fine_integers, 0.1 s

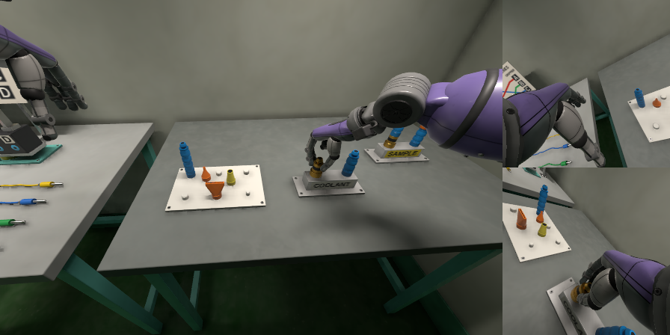R 510 -314 89, -1 0 -100, 96 27 -1, 18, tips 16 31 124, 25 63 125, 7 65 125, -10 42 56. L 577 184 262, 0 0 -100, -100 0 0, 96, tips 15 12 123, 21 -106 124, 4 -106 125, -13 -107 122. Camera 194 -25 399, 73 -23 -64, -30 -95 0
51016,-31424,8928,-18986,-24965,61,1780,1565,3113,12438,2459,6323,12523,673,6463,12526,-1006,4209,5647,57686,18438,26233,22214,-22203,1,9600,1506,1199,12309,2109,-10568,12423,398,-10622,12529,-1253,-10689,12155

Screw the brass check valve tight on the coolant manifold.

51207,-31596,8933,-24046,-20194,36,300,1738,5297,11643,2230,5224,12155,572,5321,12067,-1006,4302,5586,57703,18358,26232,22212,-22213,-14,9600,1504,1199,12309,2110,-10568,12423,397,-10622,12529,-1254,-10689,12155
